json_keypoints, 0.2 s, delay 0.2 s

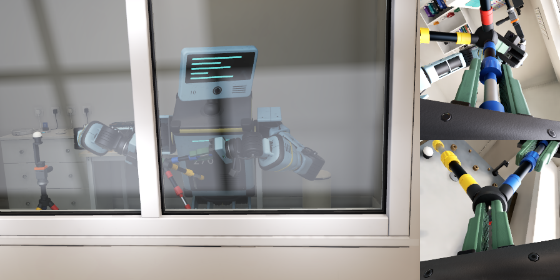R 522 -148 295, -1 90 -44, 55 37 75, 6. L 542 -20 318, -15 -97 -20, 75 -24 62, 23. Base. Camera 2051 221 643, -98 -12 -17, -11 99 -4
{"right": {"points": [523.4, -256.3, 347.4, 514.9, -153.2, 285.3, 529.3, -143.5, 304.9]}, "left": {"points": [560.5, 96.5, 341.7, 558.2, -25.0, 331.6, 525.9, -14.5, 304.8]}, "base": [0.0, 0.0, 0.000]}

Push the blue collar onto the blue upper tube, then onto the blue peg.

{"right": {"points": [523.5, -241.7, 348.1, 517.0, -136.4, 290.0, 528.0, -129.3, 305.2]}, "left": {"points": [556.2, 80.7, 338.9, 544.5, -37.9, 322.0, 529.6, -33.0, 309.6]}}
